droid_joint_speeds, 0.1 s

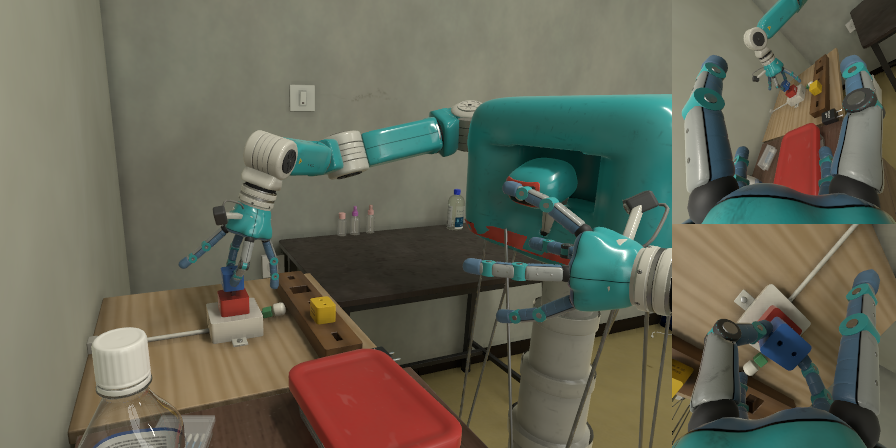R joints 74 28 -53 61 -124 85 -41, 650 -170 101, 33 -5 -94, -12 -99 1, 35, tips 0 -24 122, 83 0 119, 0 25 122, -75 0 122. L joints 15 47 0 112 -60 59 -147, 438 223 224, 27 -96 -7, -96 -27 -3, 126, tips 0 73 123, 73 0 123, 0 -73 123, -73 0 123. Torso joints 427. Base. Camera 838 573 383, -45 -86 -25, -89 46 1

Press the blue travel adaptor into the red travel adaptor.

[0.00, -0.01, 0.00, -0.01, 0.00, -0.01, 0.00, 0.84, 0.000, 0.000, 0.000, 0.000, 0.000, 0.000, 0.000, 0.000, 0.000, 0.000, 0.000, 0.000, 0.00, 0.00, 0.00, 0.00, 0.00, 0.00, 0.00, 0.00, 0.000, 0.000, 0.000, 0.000, 0.000, 0.000, 0.000, 0.000, 0.000, 0.000, 0.000, 0.000, 0.000, 0.000, 0.000, 0.00]
